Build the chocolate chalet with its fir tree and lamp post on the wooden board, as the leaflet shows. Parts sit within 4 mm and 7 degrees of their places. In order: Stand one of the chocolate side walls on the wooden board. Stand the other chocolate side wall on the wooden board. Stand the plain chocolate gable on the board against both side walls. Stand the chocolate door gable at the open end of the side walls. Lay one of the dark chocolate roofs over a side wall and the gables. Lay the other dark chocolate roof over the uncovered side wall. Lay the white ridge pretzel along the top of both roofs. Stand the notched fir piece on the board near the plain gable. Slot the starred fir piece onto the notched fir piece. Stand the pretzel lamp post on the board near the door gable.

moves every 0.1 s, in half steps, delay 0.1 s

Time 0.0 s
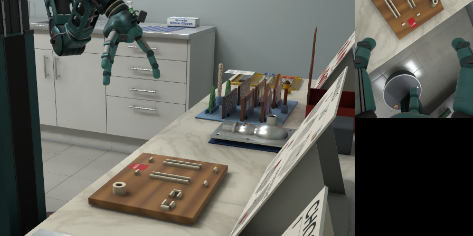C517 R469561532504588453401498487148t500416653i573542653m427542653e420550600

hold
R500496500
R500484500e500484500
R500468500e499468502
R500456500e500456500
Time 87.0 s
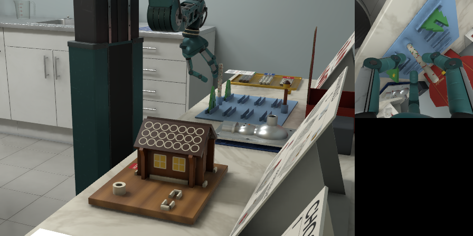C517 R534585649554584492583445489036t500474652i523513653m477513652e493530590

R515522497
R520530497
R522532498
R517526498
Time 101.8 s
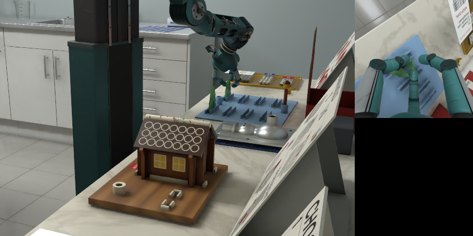C517 R554595672522582553596471504014t500485652i514508653m486508653e510526599

Rt500502500i498499500m502499500
Rt500503499i497498499m503498499
Rt500509497i490494495m510494495
Rt500514492i483490489m518490488
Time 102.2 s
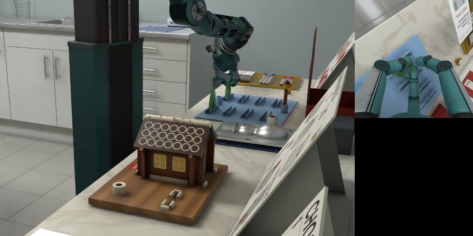C517 R554595672522582553596471504007t500488652i509505651m489506652e510526599

Rt500514492i485491489m519489487
R500496500i488493492
R500480500t500508496i495497497m512493493
R500464500
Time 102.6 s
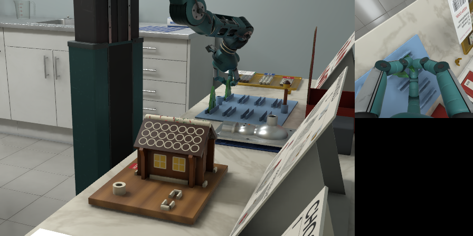C517 R554595672522582553596471504001t500490651i504502649m490506651e510526599

R500460500
R500466500t500509495
R500480500
R500492500
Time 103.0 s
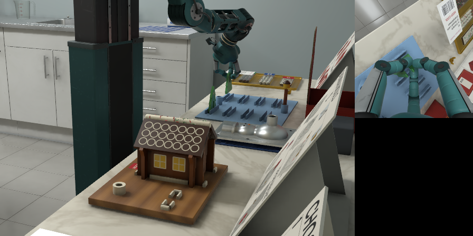C517 R554587672523582553596471504002t500489651i505503649m490506651e509526598

hold
hold
R501496494500506500500
R502488483499514502500
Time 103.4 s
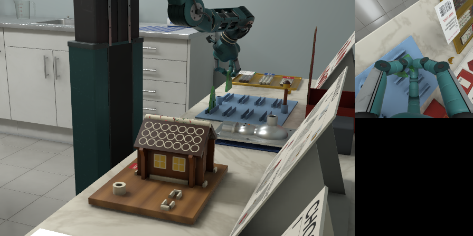C517 R554586672523582553596471503002t500489651i505503649m490506651e508527598

R504480468499524502500m512492492
R507478454499532502500m512492492
R509476437500536500500m512492492
R512478427500538500500m512491492
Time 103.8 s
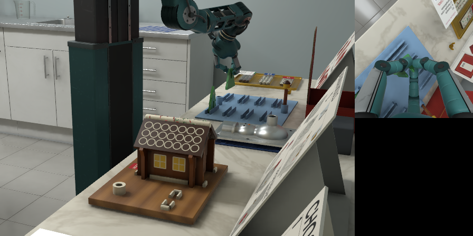C517 R555582662533582546594472482002t500489651i505503649m490506651e502529591

R512480418499538502500t500510495i494497496m513491492
R514482412497538501500t500512494i492496495m514490491
R515482406497538501500t500513493i490494493m516489489
R514484403497538501500t500514492m517488488
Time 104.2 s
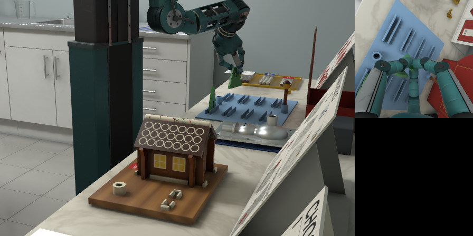C517 R558578643543583534586473457001t500489651i504503649m490506651e492530582

R514484398497538501500m517488488
R513484396497538501500m517488488
R511486395496538500500m517488488
R511488395495538502500t499513492m517488488
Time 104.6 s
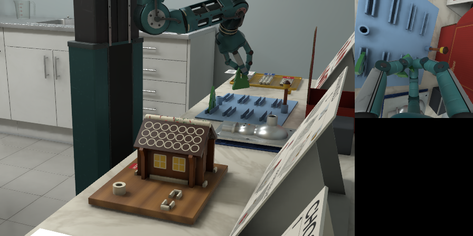C517 R561574620550584520571473435001t500490651i504502649m490506651e482530578

R510486394495538502500t499513492m517487488
R510486394496538500500m517487488
R507488395496538500500t499513493m517487488
R505488394496538500500t499513493m517487488
